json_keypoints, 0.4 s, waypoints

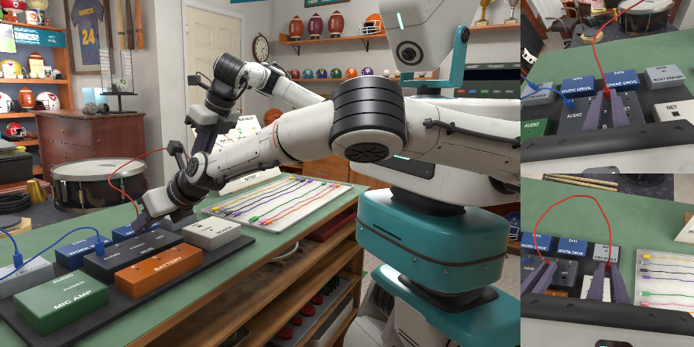R 450 -345 190, 25 -39 -89, -85 -53 0, 12. L 593 -251 89, 43 -69 -58, -85 -53 0, 15. Base. Camera 616 518 380, -36 -90 -23, -93 36 1
{"right": {"points": [420.9, -298.2, 296.7, 463.9, -336.6, 190.2, 437.0, -353.5, 190.2]}, "left": {"points": [541.1, -167.9, 158.7, 578.4, -260.0, 89.3, 607.8, -241.5, 89.1]}, "base": [0.0, 0.0, 0.000]}

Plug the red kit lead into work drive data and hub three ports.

{"right": {"points": [420.9, -298.7, 296.9, 458.8, -339.9, 190.3, 441.9, -350.6, 190.3]}, "left": {"points": [541.1, -167.9, 159.5, 584.6, -255.9, 89.9, 601.5, -245.2, 89.8]}}
